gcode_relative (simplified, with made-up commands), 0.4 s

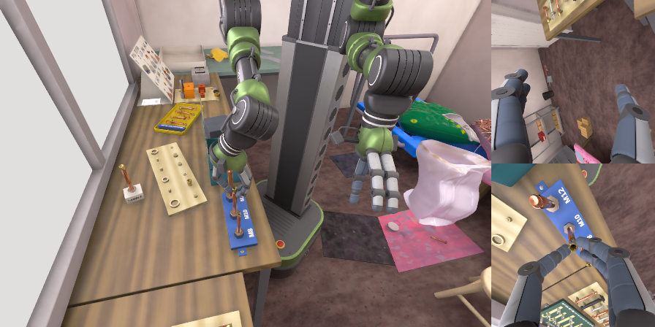R 453 100 142, -7 6 -100, -41 91 8, 9, tips 0 -12 145, 12 12 146, -12 17 146. L 380 389 258, 62 35 -71, -61 -35 -71, 126, tips 0 75 145, 12 -74 147, -12 -74 147. Base. Camera 759 396 601, -58 -48 -65, -65 76 1

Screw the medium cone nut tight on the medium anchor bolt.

T1 G91 G1 X-2.9 Y-5.6 Z-0.5 A-0.5 B-0.2 C-50.5 S0.0
